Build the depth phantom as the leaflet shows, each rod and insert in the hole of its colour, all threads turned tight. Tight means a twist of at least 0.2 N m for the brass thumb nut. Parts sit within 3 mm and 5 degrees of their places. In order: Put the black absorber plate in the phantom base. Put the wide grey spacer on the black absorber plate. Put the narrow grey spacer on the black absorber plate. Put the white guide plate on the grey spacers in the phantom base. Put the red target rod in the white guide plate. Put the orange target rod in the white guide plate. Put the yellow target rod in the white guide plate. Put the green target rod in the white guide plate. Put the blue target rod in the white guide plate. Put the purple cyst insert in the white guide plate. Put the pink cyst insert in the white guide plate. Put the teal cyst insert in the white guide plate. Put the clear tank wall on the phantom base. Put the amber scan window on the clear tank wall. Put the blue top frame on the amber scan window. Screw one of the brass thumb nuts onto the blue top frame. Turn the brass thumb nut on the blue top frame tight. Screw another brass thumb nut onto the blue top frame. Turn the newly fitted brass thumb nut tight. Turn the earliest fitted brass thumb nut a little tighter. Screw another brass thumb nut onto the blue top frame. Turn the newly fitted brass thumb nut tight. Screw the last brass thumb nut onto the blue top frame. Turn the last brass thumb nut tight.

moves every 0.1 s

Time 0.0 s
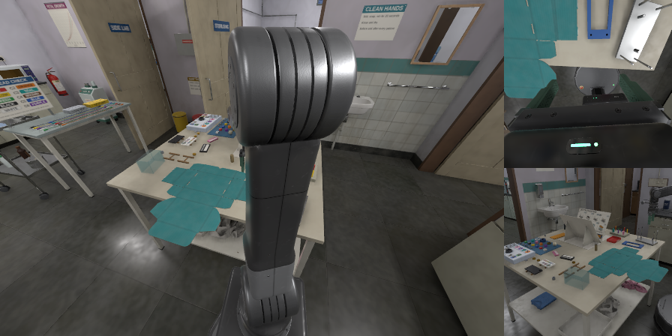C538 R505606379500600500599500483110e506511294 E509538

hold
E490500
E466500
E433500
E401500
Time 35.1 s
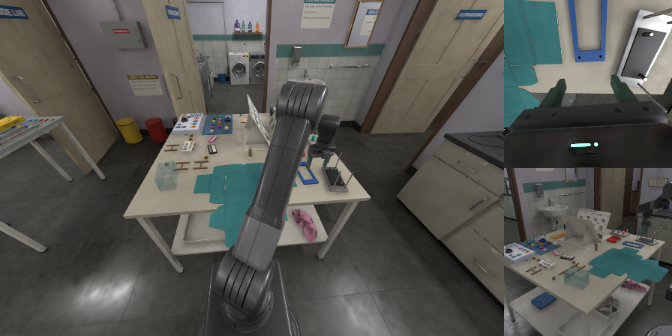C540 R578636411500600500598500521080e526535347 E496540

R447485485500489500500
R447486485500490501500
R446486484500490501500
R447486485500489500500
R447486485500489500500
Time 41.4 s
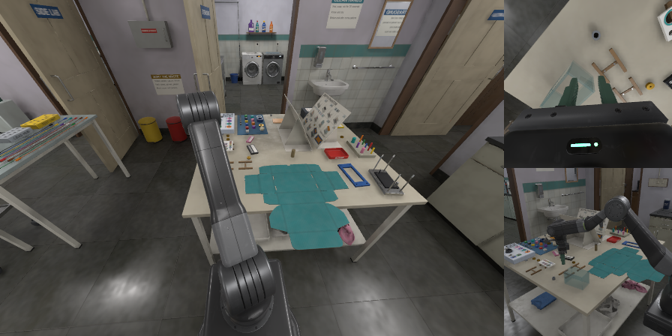C540 R445637445501600499552500585036e463546360 E496540

R471525537501497501500
R480532527501498501500
R489536515
R497529506
R500519501
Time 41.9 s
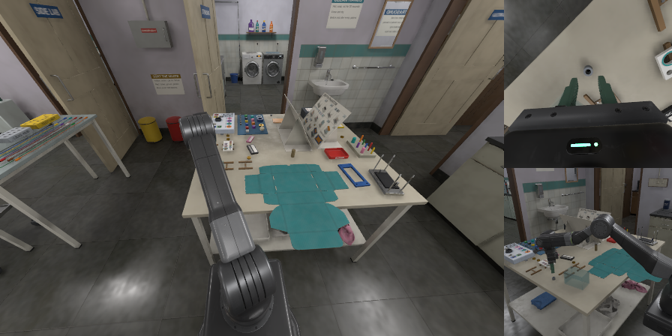C540 R436653457500600500549500587036e456565371 E496540

R501509499
R501502499500500500500
hold
hold
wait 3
R502498498
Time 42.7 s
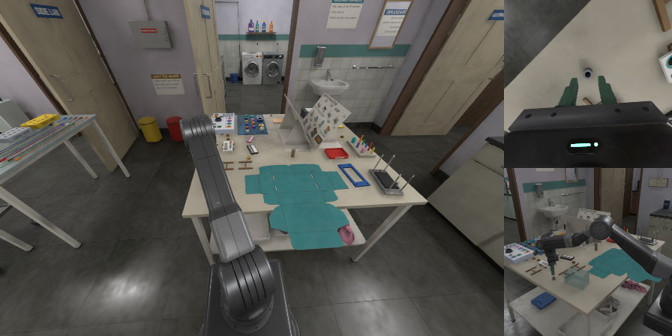C540 R436656457500600500549500587036e456566372 E496540

hold
hold
hold
R500508500
R499516500
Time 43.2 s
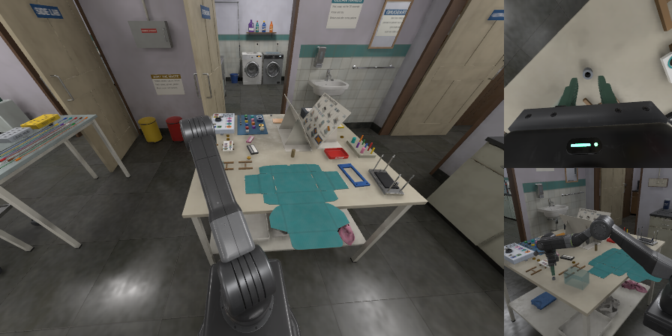C540 R436658457500600500549500587036e456567372 E496540

R499521500
R500520499
R501517499
R501512499
R501506499
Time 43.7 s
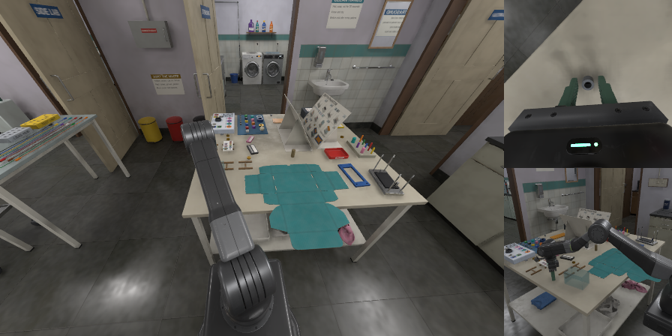C540 R435667457500600500549500587036e455571374 E496540

R501502499
hold
hold
R501499499500500500464
hold
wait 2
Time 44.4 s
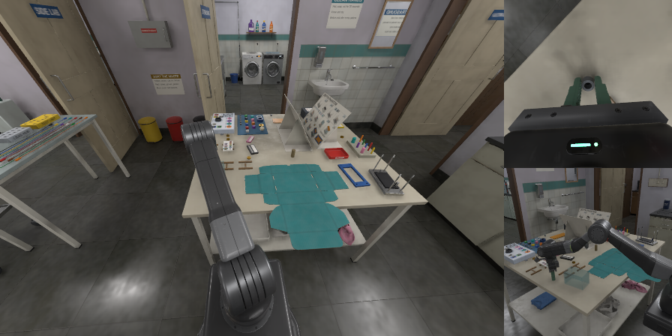C540 R435668457500600500549500587020e455572374 E496540

hold
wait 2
R501497499
R501495499
R501488499
R501480498
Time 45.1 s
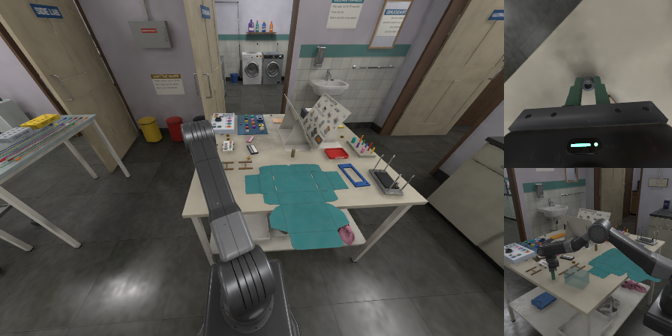C540 R435665457500600500549500587021e455570374 E496540

R504465494500506500500
R510454488500514500500
R519455477500527500500
R526464467500538500500
R529472462500544500500
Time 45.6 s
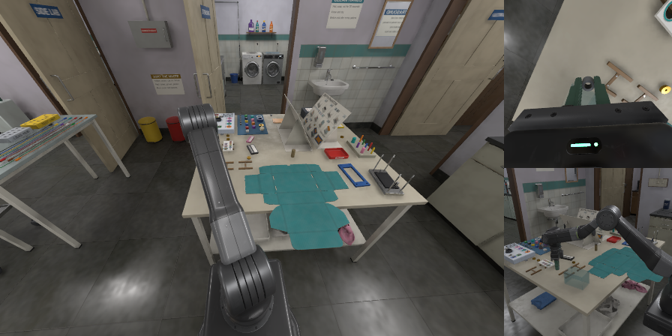C540 R442646449500600501578499563021e461552364 E496540

R530477461499545500500
R531479461499546501500
R531479461499546500500
R531479460499547500500
R530479460500547500500
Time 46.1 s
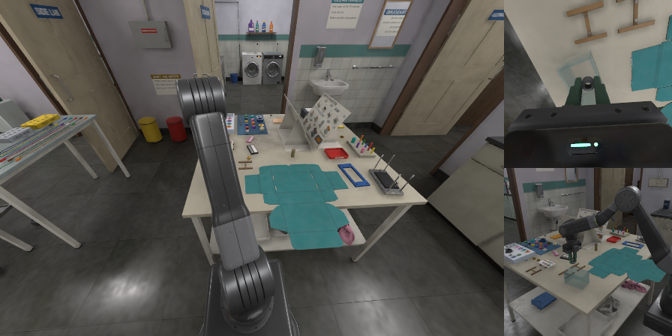C540 R458634428500600500599500483021e471532347 E496540

R530479461500546500500
R531479461499546500500
R530480461499547500500
R530479461499547500500
R530479461500546500500
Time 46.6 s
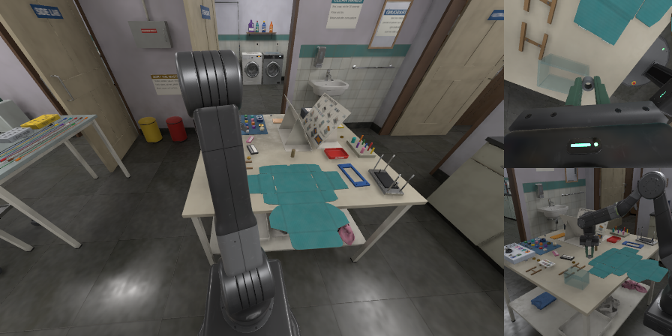C540 R474624407500600500551500414021e482519327 E496540

R530479461500545500500
R528481463499543500500
R525483468499539500500
R518488477499528499500
R511492485500517499500
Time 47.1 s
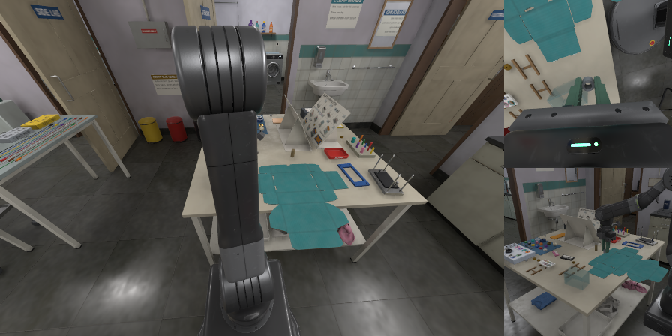C540 R487614390500600500482500402021e489512309 E496540

R505496493500508500500
hold
hold
hold
hold
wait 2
